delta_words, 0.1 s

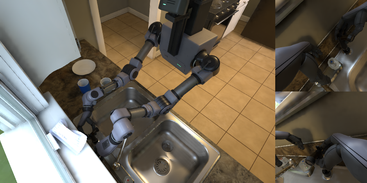R -252 848 353, 53 53 -67, -73 -13 -67, 26, tips 15 27 124, 22 68 126, 5 68 125, -12 61 121, -31 62 110. L -154 829 265, 0 100 0, 92 0 40, 80, tips 15 0 124, 25 -94 126, 5 -94 126, -15 -94 122, -38 -92 108. Base. Camera 950, 1 78 62, 100 -1 0

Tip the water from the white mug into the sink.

R left 1 down 3 away 1 close 15t507541481i498471489m499487495r500500500l500500500 L right 0 open 1t500500500i500499500m500500499r500500500l500499500 B500500500
